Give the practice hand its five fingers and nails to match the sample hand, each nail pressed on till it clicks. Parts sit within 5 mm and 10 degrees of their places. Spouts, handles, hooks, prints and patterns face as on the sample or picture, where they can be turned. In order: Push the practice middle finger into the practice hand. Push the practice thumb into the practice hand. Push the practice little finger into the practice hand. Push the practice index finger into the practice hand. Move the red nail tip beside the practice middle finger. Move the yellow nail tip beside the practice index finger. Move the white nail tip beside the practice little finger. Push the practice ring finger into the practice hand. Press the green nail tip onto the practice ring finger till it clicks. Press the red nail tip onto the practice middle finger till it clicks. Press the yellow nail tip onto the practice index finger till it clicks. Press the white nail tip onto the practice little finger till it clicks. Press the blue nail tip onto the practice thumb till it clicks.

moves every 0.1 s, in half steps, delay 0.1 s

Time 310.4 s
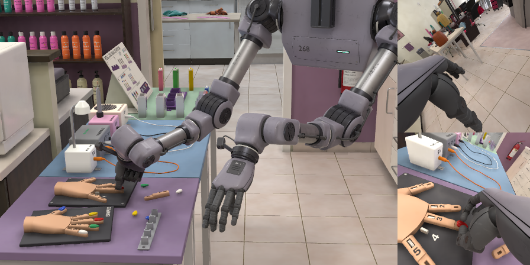C518 R435678680473596502524505597002t515533609i522555610m505546562r488543556l472540551e508624700 L509650564489599491548514587096t515512623i526395624m505394625r484394622l460398603e593619636

R498500501501500496500
R498500501501500496500
R498502501499500496500
R498502501499500496500t503511495
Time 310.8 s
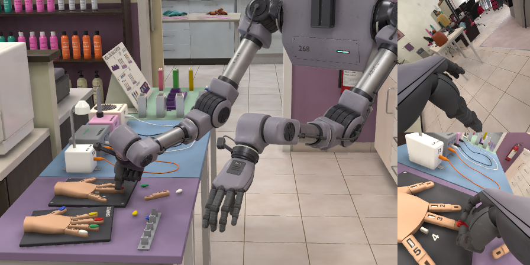C518 R435678680476597502525505597002t515533609i522555610m505546562r488543556l472540551e507623699 L509650564489599491548514587096t515512623i526395624m505394625r484394622l460398603e593619636

R498502501501500496500
R498502501501500496500
hold
R500502500499500498500
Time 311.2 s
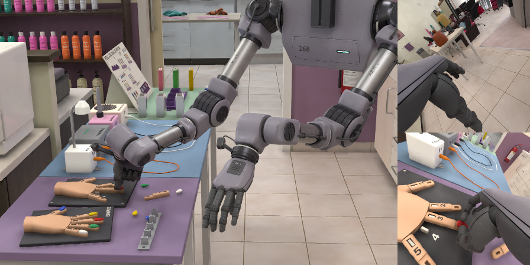C518 R435678680479598501525504597002t516533609i522555610m505546562r488543556l472540551e506622699 L509650564489599491548514587096t515512623i526395624m505394625r484394622l460398603e593619636

hold
hold
R500502500499500498500
hold
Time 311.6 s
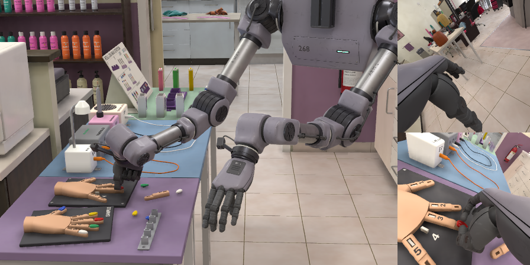C518 R435678680480598501525504597002t516533609i522555610m505546562r488543556l472540551e506622698 L509650564489599491548514587096t515512623i526395624m505394625r484394622l460398603e593619636

R498502501501500496500
R498502501501500496500
R498502501501500496500
R500502500499500496500
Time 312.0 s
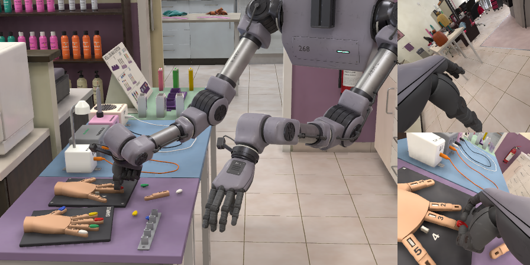C518 R435678680482598501525503597002t516533609i522555610m505546562r488543556l472540551e505620698 L509650564489599491548514587096t515512623i526395624m505394625r484394622l460398603e593619636

R500502500499500496500
R500502500501500496500
R500502500501500496500
R500502500499500496500
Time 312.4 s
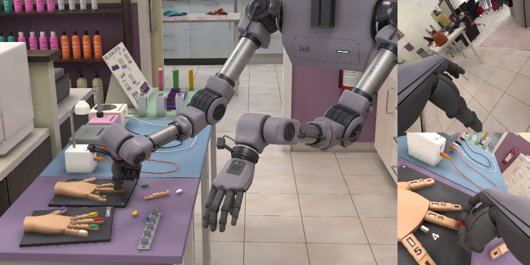C518 R435678680486599501525503597002t516533609i522555610m505546562r488543556l472540551e504619697 L509650564489599491548514587096t515512623i526395624m505394625r484394622l460398603e593619636

R500502500499500496500
R500502500501500496500
R500504500501500496500
R500504500499500496500
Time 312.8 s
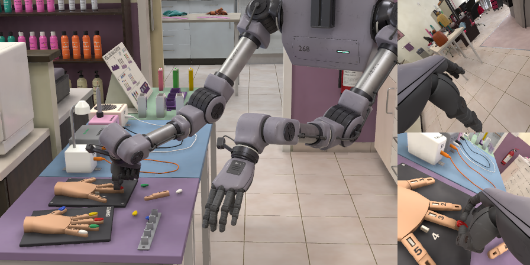C518 R435678680489599501525502597002t516533609i522555610m505546562r488543556l472540551e503618696 L509650564489599491548514587096t515512623i526395624m505394625r484394622l460398603e593619636

R500504500499500496500
R500502500501500496500
hold
hold
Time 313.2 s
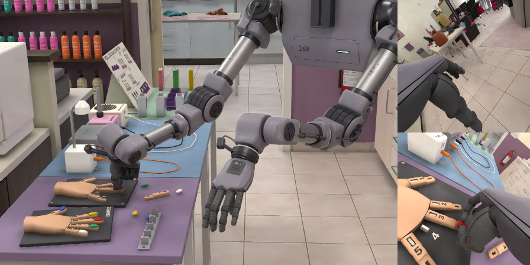C518 R435678680491600501525501597002t516533609i522555610m505546562r488543556l472540551e502617695 L509650564489599491548514587096t515512623i526395624m505394625r484394622l460398603e593619636

R501504502
R501506502499500498500
R503508503
R503508503499500498500
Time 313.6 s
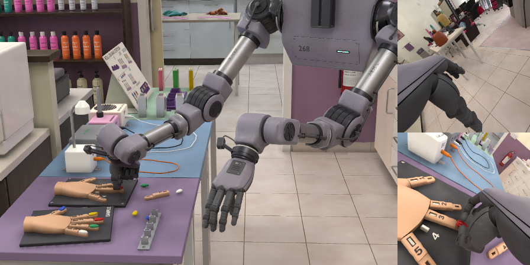C518 R435678680492600500525502597002t516533609i522555610m505546562r488543556l472540551e501617696 L509650564489599491548514587096t515512623i526395624m505394625r484394622l460398603e593619636

Rt502512494
hold
Rt502513494i499489494
Ri499489493
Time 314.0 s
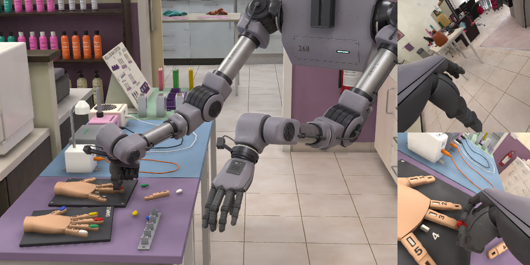C518 R435679680493600500525502597002t516533609i522555610m505546562r488543556l472540551e501617696 L509650564489599491548514587096t515512623i526395624m505394625r484394622l460398603e593619636

Rt503514493i499488493
R505508503
R506508500
hold
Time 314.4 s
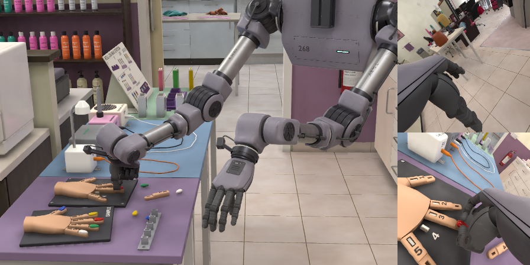C518 R435679680492600500525502597002t516533609i522555610m505546562r488543556l472540551e502617696 L508650564489599491548514587096t515512623i526395624m505394625r484394622l460398603e593619636

hold
R504504501
R503502501
R500498500
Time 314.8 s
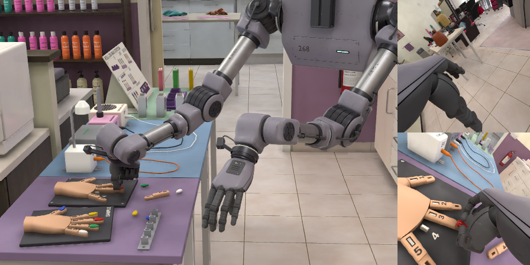C518 R435678680493600500525502597002t516533609i522555610m505546562r488543556l472540551e501617696 L509650564489599491548514587096t515512623i526395624m505394625r484394622l460398603e593619636

R498496501501500497500
R498496501501500496500
R500494500499498496500
Rt502513494i499489493
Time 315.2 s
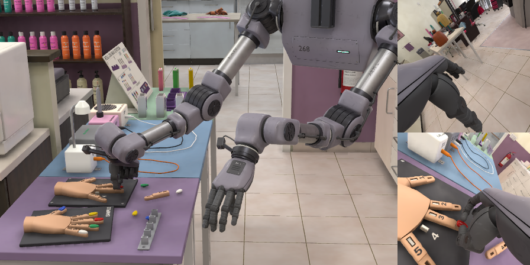C518 R435677680495600500525501597002t516533609i522555610m505546562r488543556l472540551e501616695 L509650564489599491548514587096t515512623i526395624m505394625r484394622l460398603e593619636

R500498500499496498500t502512494
R500502500501496497500
R500504500501496497500
Ri499490494
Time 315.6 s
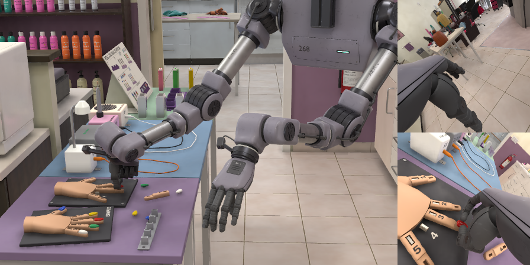C518 R435678680497600500522500598002t516533609i522555610m505546562r488543556l472540551e501616695 L509650564489599491548514587096t515512623i526395624m505394625r484394622l460398603e593619636

R500500500t502511495
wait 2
R500502500
R500504500499500503500
hold
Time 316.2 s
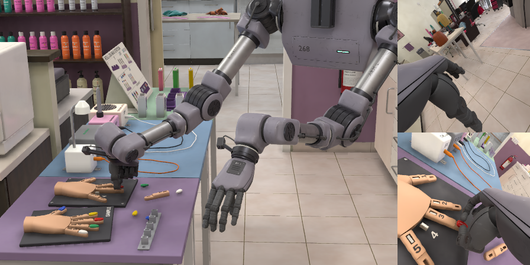C518 R435678680496600500522501598002t516533609i522556610m505546562r488543556l472540551e501616695 L509650564489599491548514587096t515512623i526395624m505394625r484394622l460398603e593619636

R502504499501500502500
hold
hold
R502506499
R502508499
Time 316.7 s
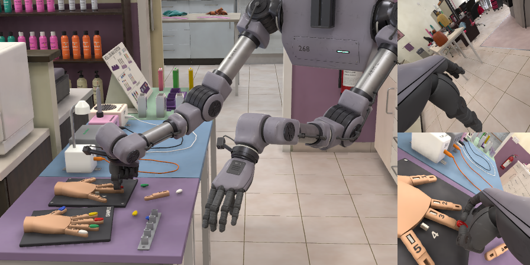C518 R435678680495600500522501598002t516533609i522556610m505546562r488543556l472540551e501616695 L509650564489599491548514587096t515512623i526395624m505394625r484394622l460398603e593619636

hold
hold
R504508499
R504510499
hold
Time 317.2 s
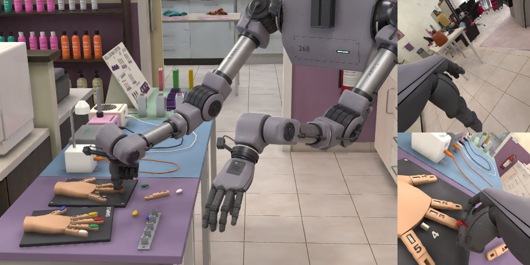C518 R435679680495600500522501598002t516533609i522556610m505546562r488543556l472540551e501616695 L509650564489599491548514587096t515512623i526395624m505394625r484394622l460398603e593619636

Rt502512494i499489493
Rt502513494i499488493
hold
Rt503515493i499487492
R506512500
R506514500t503514493
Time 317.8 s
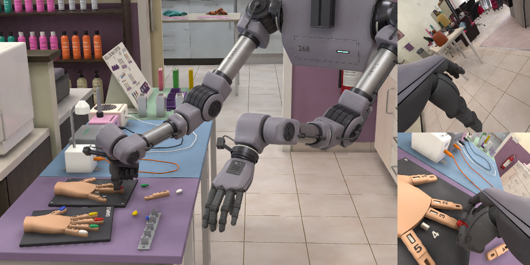C518 R435679680495600500522501598002t516533608i522556610m505546562r488543556l472540551e501617695 L509650564489599491548514587096t515512623i526395624m505394625r484394622l460398603e593619636

R506514500i499486492
Rt503515493
Rt503516493i499485491
hold
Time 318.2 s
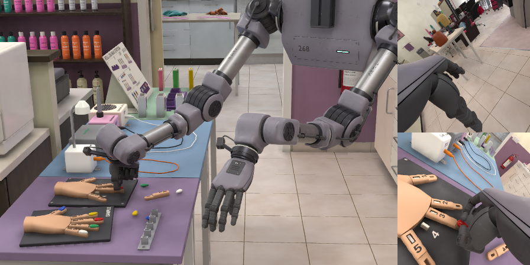C518 R435679680495600500522501598002t516533608i522556610m505546562r488543556l472540551e501617695 L508650564489599491548514587096t515512623i526395624m505394625r484394622l460398603e593619636

R506514500
R509516501
R509518501
R509518501
hold
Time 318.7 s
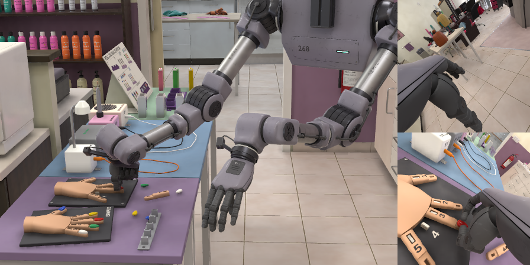C518 R435679680494600500522501598002t516533608i522556610m505546562r488543556l472540551e502617695 L508650564489599491548514587096t515512623i526395624m505394625r484394622l460398603e593619636

R509518501t502517492i499484490
hold
R509518501499500498500
R511520501
R513524502t503518492
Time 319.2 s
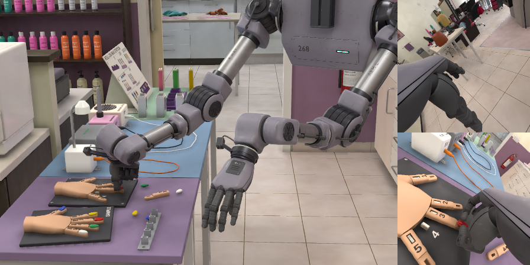C518 R435679680494600500522501598002t515533608i522556609m505546562r488543556l472540551e502617696 L508650564489599491548514587096t515512623i526395624m505394625r484394622l460398603e593619636

Ri499483490
Ri499488494
Rt504515493i499492498
Rt504512494i500495500m500499501
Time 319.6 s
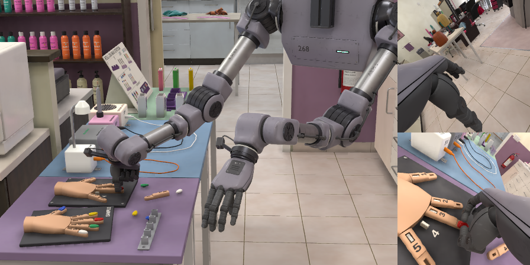C518 R435680680494600500522502598000t514533608i521551606m505546562r488543556l472540551e502617696 L508649564489599491548514587096t515512623i526395624m505394625r484394622l460398603e593619636

Rt504509496i500498502m500499502r500499502l500499501
R509516503497500499500t503506498i500501504m500499504r500499503l500499502
R509516503495502497500m500499504r500499504l500499503
R509516503493502498500
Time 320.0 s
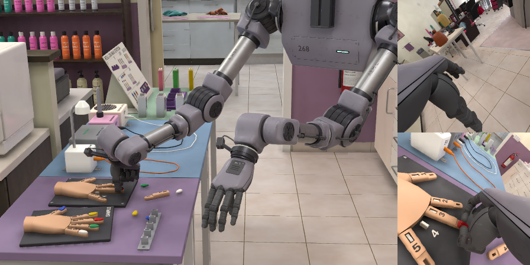C518 R435680680494600498522503597001t514533608i521553608m505544565r488542558l472539552e502618697 L508649564489599491548514587096t515512623i526395624m505394625r484394622l460398603e593619636

R508514504493502498500i500498500m500500503r500499502l500499503
R508514506493502498500t502507498
R508514504493502498500
R506514505493502498500
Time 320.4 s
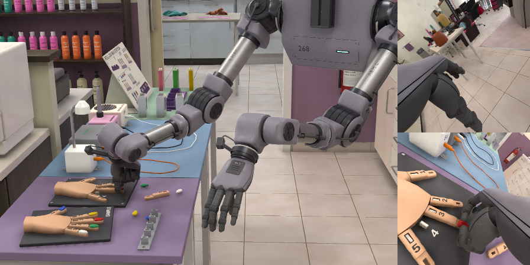C518 R436680680494600493524508597001t515533608i521553608m505544569r489541561l473538556e502620700 L508649564489599491548514587096t515512623i526395624m505394625r484394622l460398603e593619636

R506514506491502499500
R506514506491502499500
hold
R508514504497500499500r500500501
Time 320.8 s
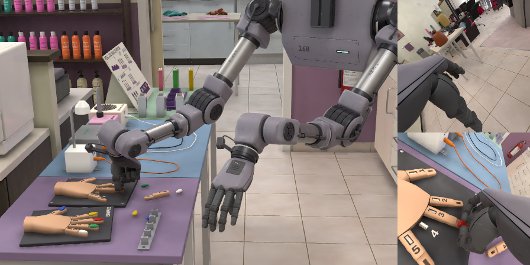C518 R436680680493599487525514596001t514533608i521553607m505544569r489541561l473538556e503621703 L508649564489599491548514587096t515512623i526395624m505394625r484394622l460398603e593619636

hold
Ri500499502
Rt502508497
hold
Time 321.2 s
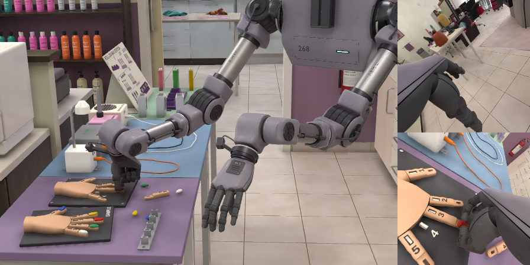C518 R436680680493599487525515596001t514533608i521553607m505544569r489541562l473538556e503621703 L508649564489599491548514587096t515512623i526395624m505394625r484394622l460398603e593619636

R506514505497502497500
R506514505493502498500
R506514506493502498500
R508514504493502498500t503508497
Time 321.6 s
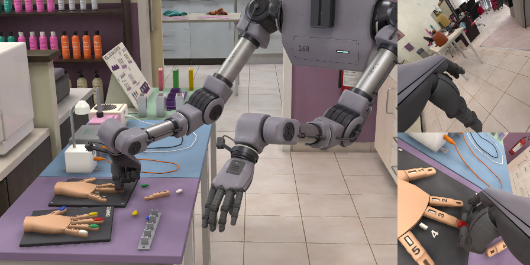C518 R436680680493598484525518595001t514532608i521552607m505544569r489541562l473538556e503622705 L508649564489599491548514587096t515512623i526395624m505394625r484394622l460398603e593619636

R508514504491502499500
R508514504491502499500
R506514505492502501500
R506516505492502501500
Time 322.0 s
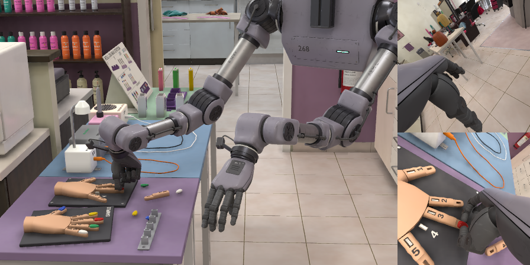C518 R436680680493597478527523594001t514532608i521552607m505544569r489541562l473538556e503623709 L508649564489599491548514587096t515512623i526395624m505394625r484394622l460398603e593619636

R508516504493502498500
R508514504493502498500
hold
hold
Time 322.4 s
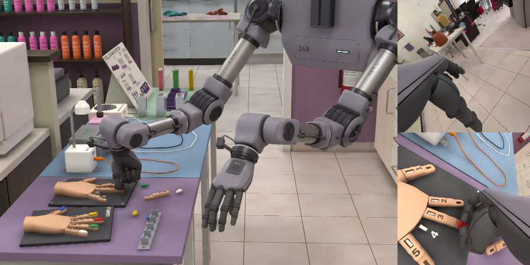C518 R436680680491596473528528592001t514532608i521551607m505544569r489541562l473538556e503624712 L508649564489599491548514587096t515512623i526395624m505394625r484394622l460398603e593619636

Rt503508497i500501502
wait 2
R506514505
R505512503
R505510503
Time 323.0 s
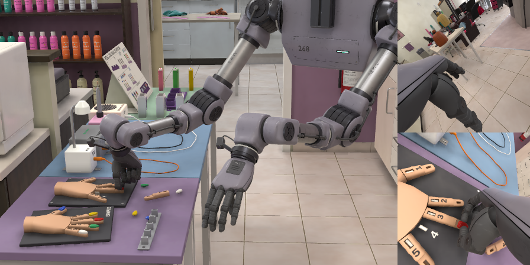C518 R436680680491596473528528592001t514532608i521552607m505544569r489541562l473538556e503624712 L509649564489599491548514587096t515512623i526395624m505394625r484394622l460398603e593619636

R503510503
R503508503
R503506503
hold
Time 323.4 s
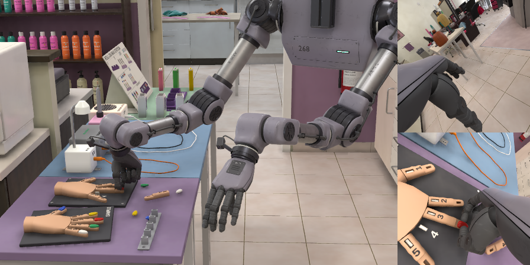C518 R436680680492596473528528592001t514532608i521552607m505544569r489541562l473538556e503624712 L509649564489599491548514587096t515512623i526395624m505394625r484394622l460398603e593619636

hold
hold
R501506504
R501504502
hold
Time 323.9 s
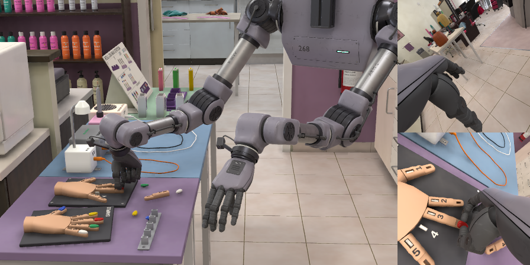C518 R436680680492596473528528592001t514532608i521552608m505544569r489541562l473538556e502624712 L509649564489599491548514587096t515512623i526395624m505394625r484394622l460398603e593619636

R501504502
R501502502
hold
hold
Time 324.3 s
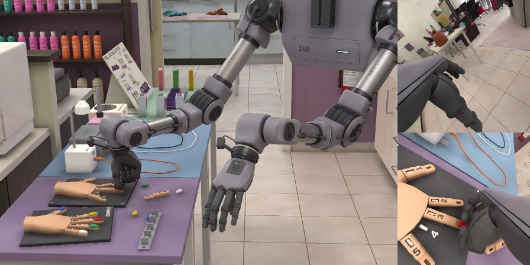C518 R435680680492596473528528592001t515533608i521554609m505544569r489541562l473538556e502623711 L509650564489599491548514587096t515512623i526395624m505394625r484394622l460398603e593619636

R501502502
R501500502i500498500
R499498503
R499498503
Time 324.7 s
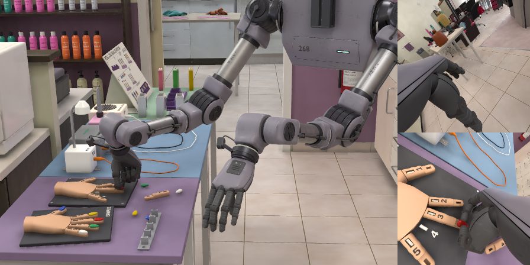C518 R435679680492596473528528592001t515533608i522555610m505544569r489541562l473538556e502623712 L509650564489599491548514587096t515512623i526395624m505394625r484394622l460398603e593619636

R500496500
R500494500r500500499
R499490498504500499500
R502486499506500498500i500496498l500500499
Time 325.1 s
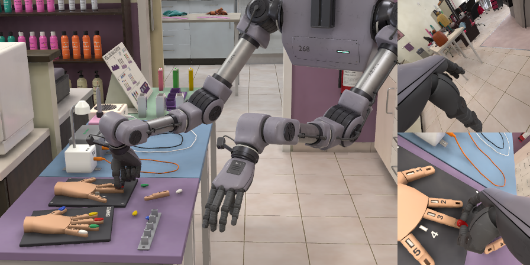C518 R435678680492596473528528592001t515534608i522555610m505544569r489541561l473538556e502623711 L509650564489599491548514587096t515512623i526395624m505394625r484394622l460398603e593619636

R506484498508500499500m500500499
R508484499510500499500
R508490498
hold
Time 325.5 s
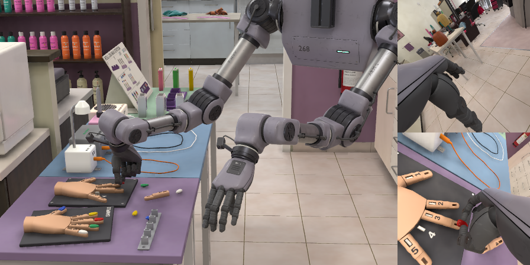C518 R437675680493598479528522593001t515534608i522555610m505544568r489541561l473538555e502623709 L509650564489599491548514587096t515512623i526395624m505394625r484394622l460398603e593619636

hold
hold
R500502485503492497500
R502500472506484494500
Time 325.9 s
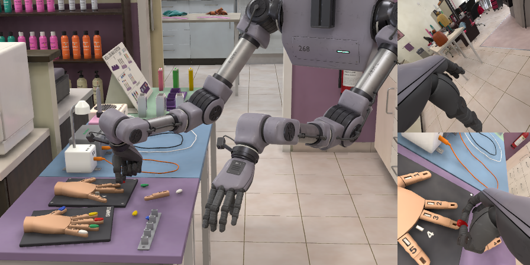C518 R437675680494598480528521594001t515534608i522555610m505544568r489541561l473538555e502622707 L509650564489599491548514587096t515512623i526395624m505394625r484394622l460398603e593619636

R503498463508482493500
R502500461508480493500
R501500462508480491500
R501502464508480493500
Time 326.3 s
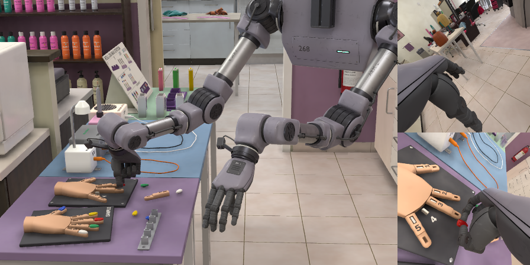C518 R438675672502599485515514598001t515534608i522555610m505544568r489541561l473538555e502617696 L509650564489599491548514587096t515512623i526395624m505394625r484394622l460398603e593619636

R500510475505486496500
R502520487501492497500
R501524497
R500522500
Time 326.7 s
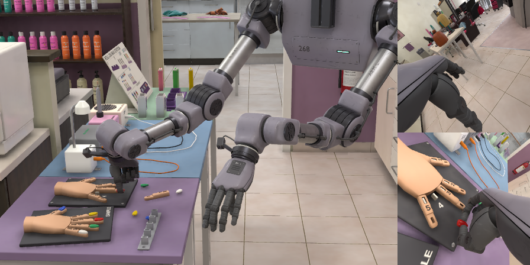C518 R438678668507599489506511599001t515534608i522555610m505544568r489541561l473538555e502614690 L509650564489599491548514587096t515512623i526395624m505394625r484394622l460398603e593619636

R500518500
R500512500
R500506500
hold
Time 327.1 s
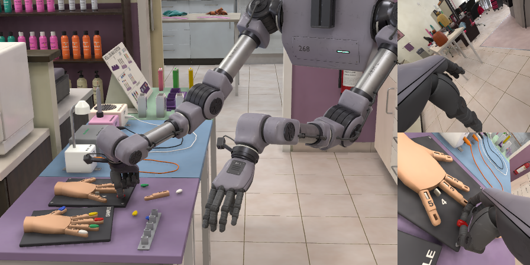C518 R438681668507599489506511599001t515534608i522555610m505544568r489541561l473538555e502613689 L509650564489599491548514587096t515512623i526395624m505394625r484394622l460398603e593619636

hold
hold
R500502500
hold
hold
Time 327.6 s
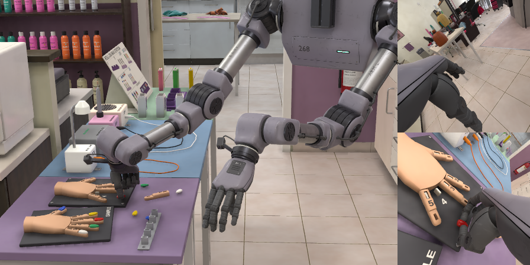C518 R438682668507599489506511599001t515534608i522555610m505544568r489541561l473538555e502613689 L509650564489599491548514587096t515512623i526395624m505394625r484394622l460398603e593619636

hold
hold
R500502500
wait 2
R500502500
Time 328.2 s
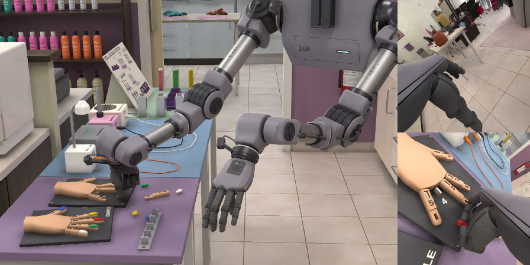C518 R438682668507599488506511599001t515534608i522555610m505544568r489541561l473538555e502613689 L509650564489599491548514587096t515512623i526395624m505394625r484394622l460398603e593619636

hold
hold
R501502502493500498500
R499502503487500498500
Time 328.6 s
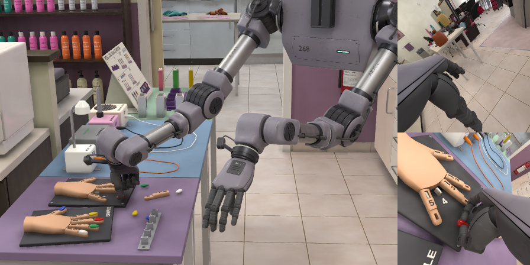C518 R438682667507599488506512599001t515534608i522555610m505544568r489541561l473538555e502614690 L509650564489599491548514587096t515512623i526395624m505394625r484394622l460398603e593619636

hold
R501502502t502505498
hold
hold
